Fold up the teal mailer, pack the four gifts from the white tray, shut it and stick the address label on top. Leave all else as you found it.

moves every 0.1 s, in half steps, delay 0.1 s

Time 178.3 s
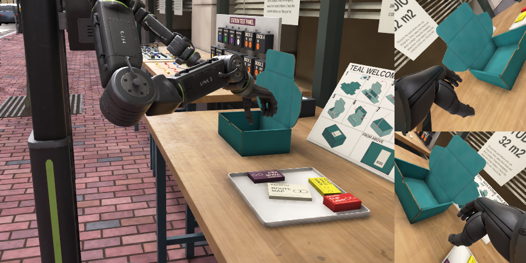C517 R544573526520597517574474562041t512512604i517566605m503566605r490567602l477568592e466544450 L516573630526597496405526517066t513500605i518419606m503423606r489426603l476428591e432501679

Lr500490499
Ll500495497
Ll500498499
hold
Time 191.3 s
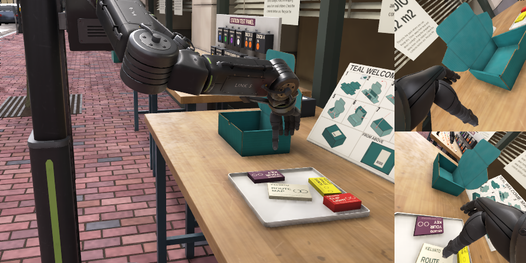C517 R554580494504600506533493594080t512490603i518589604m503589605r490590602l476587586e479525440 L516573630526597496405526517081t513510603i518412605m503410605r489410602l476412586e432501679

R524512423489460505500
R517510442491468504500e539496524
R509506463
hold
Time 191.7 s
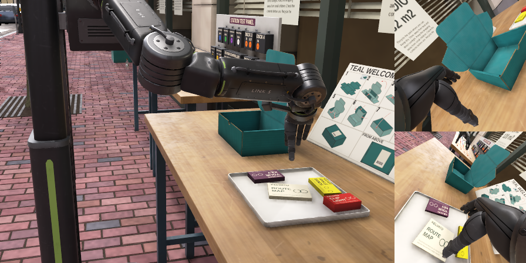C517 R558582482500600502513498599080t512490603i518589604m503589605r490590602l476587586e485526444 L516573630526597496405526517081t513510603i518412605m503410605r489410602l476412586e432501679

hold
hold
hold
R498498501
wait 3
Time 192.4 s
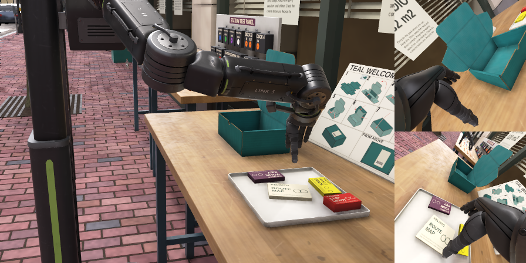C517 R558582480500600501510499599080t512490603i518589604m503589605r490590602l476587586e487526445 L516573630526597496405526517081t513510603i518412605m503410605r489410602l476412586e432501679

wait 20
R497510499
R497524499e507502506
R497550499e509508511
R497570499
R496586500
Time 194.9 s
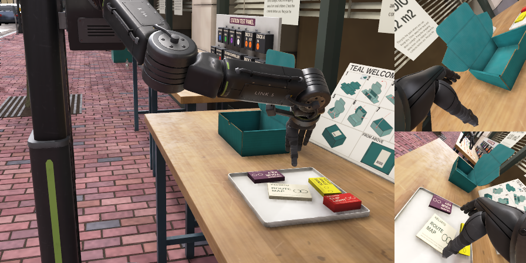C517 R558585480500600501510499599080t512490603i517589604m503589605r490590602l476587586e488526445 L516573630526597496405526517081t513510603i518412605m503410605r489410602l476412586e432501679

R496592500
R496584500
R497572499
R497554499
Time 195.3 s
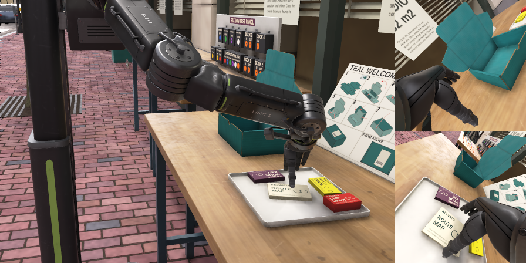C517 R558599480500600501510499599080t512490603i517589604m503589605r490590602l476587586e489531450 L516573630526597496405526517081t513510603i518412605m503410605r489410602l476412586e432501679

R498540501
hold
hold
hold
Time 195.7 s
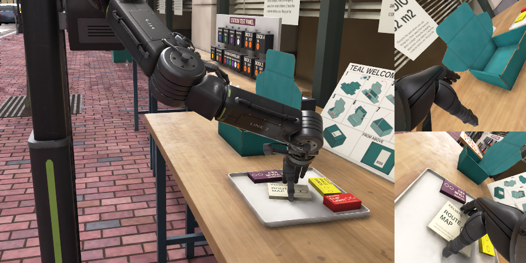C517 R558607480500600501510499599080t512490603i518589604m503589605r490590602l476587586e491535454 L516573630526597496405526517081t513510603i518412605m503410605r489410602l476412586e432501679

R497502499t500502501i500497501m500496500r500497500l500498501
Rt500504501i500495501m500494500r500495500l500497502
R497502499498498501500t500504501
Rt500505501i500495500m500493501r500496500
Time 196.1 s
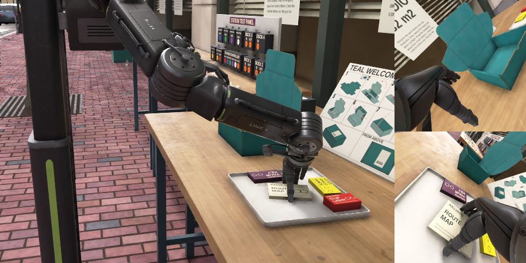C517 R558607480500600501510499599080t512491604i517585605m503588604r490586602l476585587e491535455 L516573630526597496405526517081t513510603i518412605m503410605r489410602l476412586e432501679

Ri500495500m500493501r500495500l500497502
Ri500495500l500496502
Rt500498500i501500500m500493501r500495500
Ri500501500r500495500l500497501
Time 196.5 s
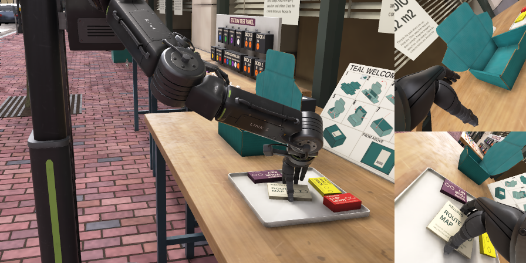C517 R558607480500600501509499600076t512494604i517581605m503585605r490581602l476582589e491535455 L516573630526597496405526517081t513510603i518412605m503410605r489410602l476412586e432501679

Rl500496502
Rm500494500r500501500
Rl501495502
Rm500494500l501492501
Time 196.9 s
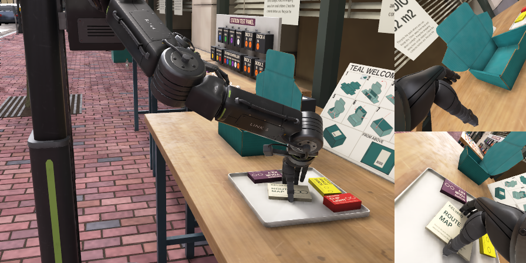C517 R558607480500600501509499600078t512492604i517582605m503582605r490579602l476578591e491535455 L516573630526597496405526517081t513510603i518412605m503410605r489410602l476412586e432501679

Rm500494501
Rm500493501
Rl500497500
Rl500496500
Rl500496500
Rm500494500l500496500
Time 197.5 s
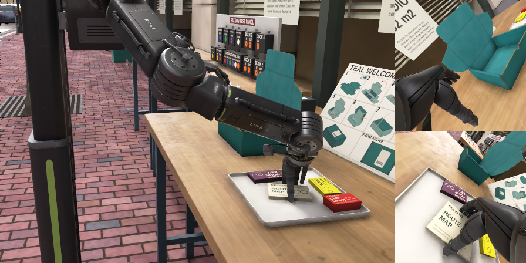C517 R558607481500600501509499600076t512492604i517582605m503579605r490580602l477567592e491535455 L516573630526597496405526517081t513510603i518412605m503410605r489410602l476412586e432501679

Rl500496500
Rt500503501i500499501m500499501l500501501
Rt500509502i500496501m501499501r500499500l500512500
Rt500513503i500493501m501497501
R497500499t500514502i500493500m500495500
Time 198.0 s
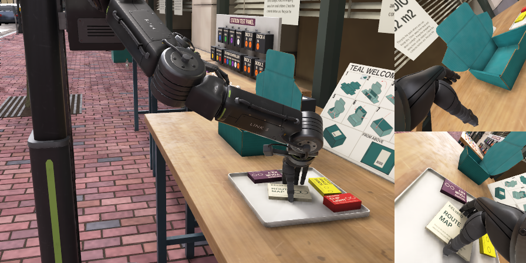C517 R558607480500600501509499600074t512493604i517581606m503579605r490580602l477568593e491535455 L516573630526597496405526517081t513510603i518412605m503410605r489410602l476412586e432501679

R497494499t500512502m500494500r500498500
R497484499
R497468499
R497454499r500498500
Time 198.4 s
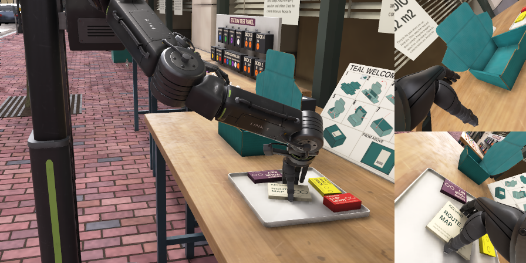C517 R558606480500600500509500600071t512495605i518579605m503579605r490579602l477574592e491535454 L516573630526597496405526517081t513510603i518412605m503410605r489410602l476412586e432501679

R498440501
R498432501
R498438501
R498450501
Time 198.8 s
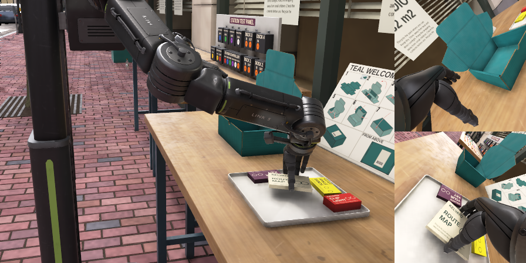C517 R558599480500600500509500600071t513495605i518579605m503578605r490578602l477574592e489531450 L516573630526597496405526517081t513510603i518412605m503410605r489410602l476412586e432501679

R497470499
hold
hold
hold
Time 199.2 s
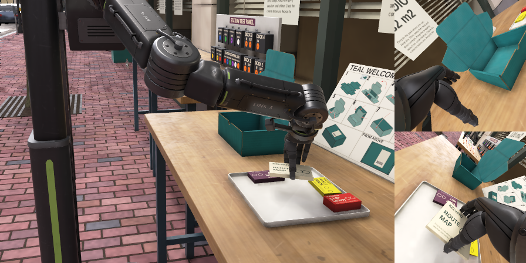C517 R558593480500600500510500600071t513495605i518579605m503578605r490578602l477575592e488529448 L516573630526597496405526517081t513510603i518412605m503410605r489410602l476412586e432501679

hold
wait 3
R498494514500506500500
R497490532500512500500
R497482561500522500500t499510502i500494501
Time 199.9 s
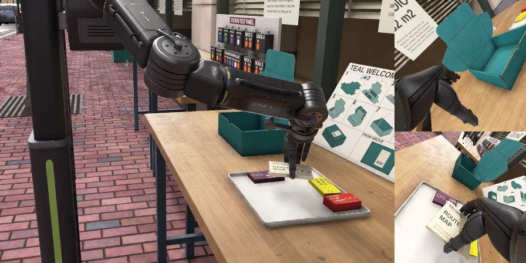C517 R558592481499600500511500599071t513495605i518579605m503578605r490578602l477575592e488529448 L516573630526597496405526517081t513510603i518412605m503410605r489410602l476412586e432501679

R495478586499530498500e491494491
R493470615501540497500
R491466634502546499500
R490462647502550499500
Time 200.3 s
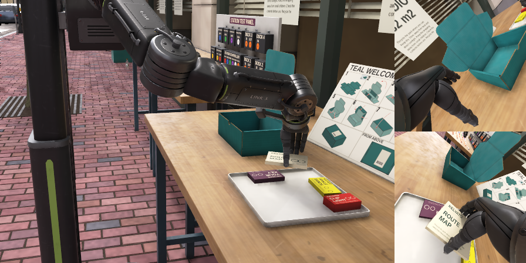C517 R558589494500600499527501596071t512495605i518578606m503578605r490578602l477575592e487528446 L516573630526597496405526517081t513510603i518412605m503410605r489410602l476412586e432501679

R493460653502552499500
R492462655502554499500
R492462655504554498500
R489466654504552498500
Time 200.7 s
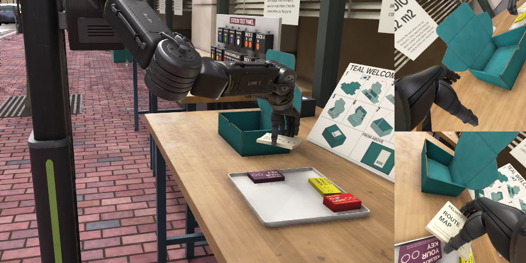C517 R557584517499600499552502585071t512495605i518578606m503578605r490578602l477575592e489531449 L516573630526597496405526517081t513510603i518412605m503410605r489410602l476412586e432501679

R486468653503552497500
R483476655501550497500
R478482655501548497500
R474488655502544499500
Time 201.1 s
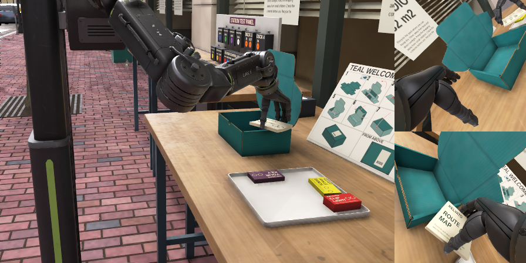C517 R555580541499600499573501568071t512495605i518578606m503578605r490578602l477575592e494540463 L516573630526597496405526517081t513510603i518412605m503410605r489410602l476412586e432501679

R468492653502542499500
R466496652502540499500
R466498652501540497500
R466500652501538497500e521504647
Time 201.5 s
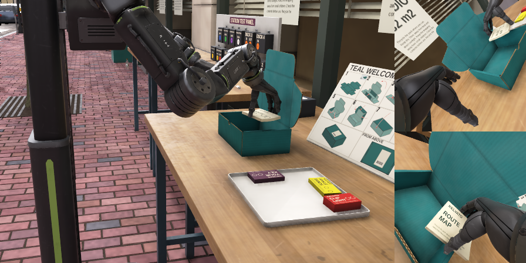C517 R551579565499600500587501550071t512495605i518578606m503578605r490578602l477575592e496548485 L516573630526597496405526517081t513510603i518412605m503410605r489410602l476412586e432501679

R465500650499538498500e563450625
R470512628499532498500e571432604
R479528599499528498500e557436586
R487560563502520499500e519470566
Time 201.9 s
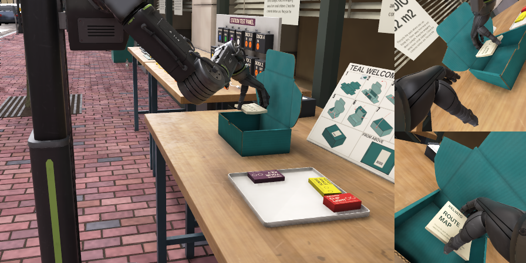C517 R546580589500600499595500532071t512495605i518578606m503578605r490578602l477575592e503545506 L516573630526597495405526517081t513510603i518412605m503410605r489410602l476412586e432501679

R492586536e493498547
R494604516e477516530
R495608504t500510502e471522524
R497594497e473520519
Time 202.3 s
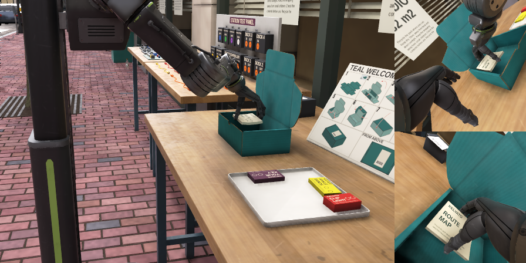C517 R545593595500600500597500526071t512495605i518578606m503578605r490578602l477575592e504542514 L516573630526597496405526517081t513510603i518412605m503410605r489410602l476412586e432501679

R498574496e479516516
R498554495e486512513
R498540496500500500500t500507502i500496501m500496500
R498524496t500502501i500499500m500499500l500501500
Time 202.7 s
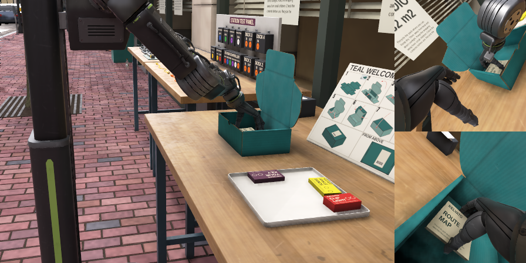C517 R545605595500600500597500526071t512495605i518578606m503578605r490578602l477575592e501545517 L516573630526597495405526517081t513510603i518412605m503410605r489410602l476412586e432501679

Rt500499500i500501500m500501500r500501500
Rr500502500
Rt500499500i500502500m500502500r500503500l500502499
Ri500503500m500503500r500503500l500503499
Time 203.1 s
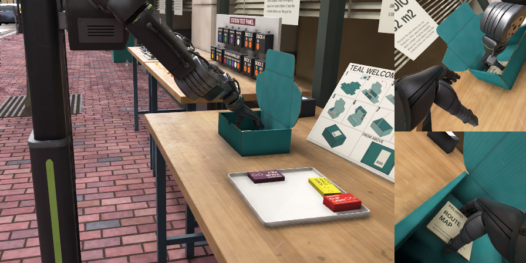C517 R545607595500600500597500526074t512492604i518580606m503579605r490579602l477575592e500546518 L516573630526597495405526517081t513510603i518412605m503410605r489410602l476412586e432501679

Rt500498499i500507499m500508500r500507500l500506498
Ri500507499m500511500r500509500l499510496
Rt500498499m500512500r500506500
Rm501511500r500503500l499507497
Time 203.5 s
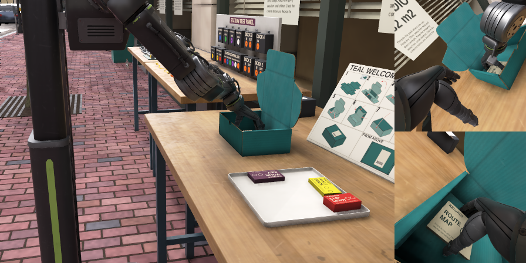C517 R545607595500600500597500526080t513491603i518587605m503586605r490588602l477583589e500546518 L516573630526597495405526517081t513510603i518412605m503410605r489410602l476412586e432501679

hold
hold
Rm500501500
Ri500501500m500499500
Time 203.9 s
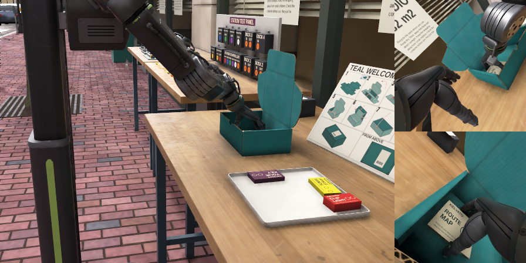C517 R545607595500600500597500526080t512490603i518588605m504595605r490589602l476587586e500546518 L516573630526597495405526517081t513510603i518412605m503410605r489410602l476412586e432501679

Rm500498501
Rm500497501
Rm500496501
Rm500495501
Rm500494501
hold
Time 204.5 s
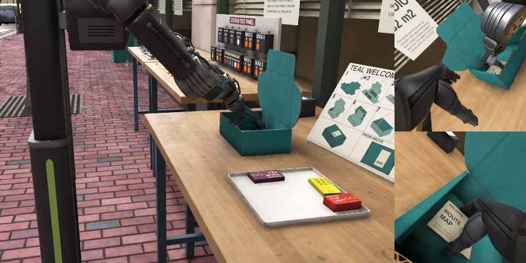C517 R545607595500600500597500526080t512490603i518588605m504593605r490589602l476588586e500546518 L516573630526597495405526517081t513510603i518412605m503410605r489410602l476412586e432501679

Rm500494500
Rm500494500
hold
hold
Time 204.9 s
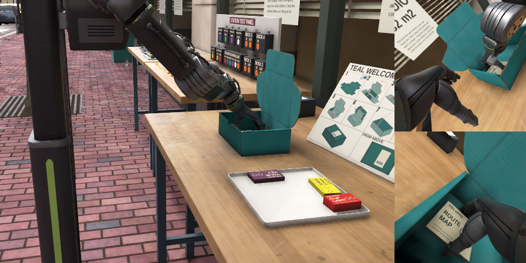C517 R545607595500600500597500526080t512490603i518588605m504589605r490589602l476588586e500546518 L516573630526597495405526517081t513510603i518412605m503410605r489410602l476412586e432501679

Rm499497501
hold
hold
hold
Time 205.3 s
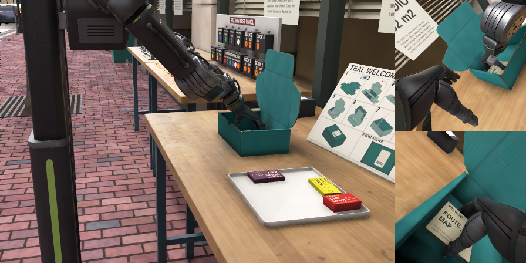C517 R545607595500600500597500526080t512490603i518588605m503588605r490589602l476588586e500546518 L516573630526597495405526517081t513510603i518412605m503410605r489410602l476412586e432501679

Rm500499501
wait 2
Rm501500501
hold
Rm501501501
hold
Rm500501500
hold
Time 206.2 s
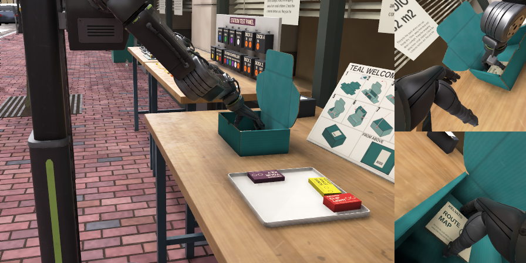C517 R545607595501600500597499526080t512490603i518588605m503588606r490589602l476588586e500546518 L516573630526597495405526517081t513510603i518412605m503410605r489410602l476412586e432501679

Rm500502500
Rm501502500
hold
Rm501502499
hold
Rm500502499
Rm500502500
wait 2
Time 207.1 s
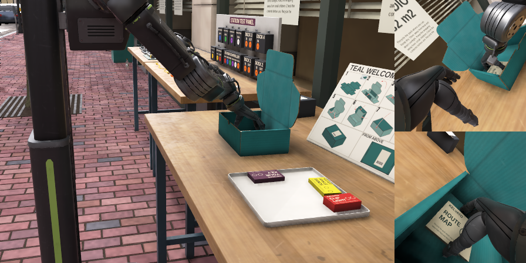C517 R545607595500600500597500526080t512490603i518588605m503590605r490589602l476588586e500546518 L516573630526597495405526517081t513510603i518412605m503410605r489410602l476412586e432501679

hold
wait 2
Rm500500501
R499498498m500499501
R499486498
